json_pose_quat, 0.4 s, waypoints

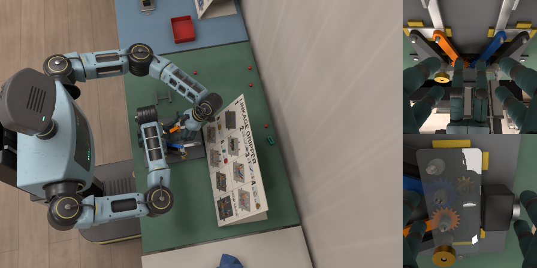R 326 68 48, -3 -2 -100, -100 1 3, 103, tips 19 -60 131, 19 60 131, -19 60 131, -19 -59 131. L 436 68 94, -56 0 -83, 0 -100 0, 59, tips 19 38 131, 19 -38 131, -19 -38 131, -19 38 131. Base. Camera 444 -463 1371, 5 36 -93, 98 -18 -2
{"right": {"position": [0.326, 0.068, 0.048], "rotation": [0.020, 0.702, -0.712, -0.003], "gripper": 0.103, "thumb": [0.019, -0.060, 0.131], "index": [0.019, 0.060, 0.131], "middle": [-0.019, 0.060, 0.131], "ring": [-0.019, -0.059, 0.131]}, "left": {"position": [0.436, 0.068, 0.094], "rotation": [0.000, 0.957, 0.001, -0.291], "gripper": 0.059, "thumb": [0.019, 0.038, 0.131], "index": [0.019, -0.038, 0.131], "middle": [-0.019, -0.038, 0.131], "ring": [-0.019, 0.038, 0.131]}, "base": [0.000, 0.000, 0.000]}

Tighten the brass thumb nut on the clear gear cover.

{"right": {"position": [0.326, 0.068, 0.063], "index": [0.019, 0.060, 0.132]}, "left": {"position": [0.437, 0.068, 0.094], "gripper": 0.060}}
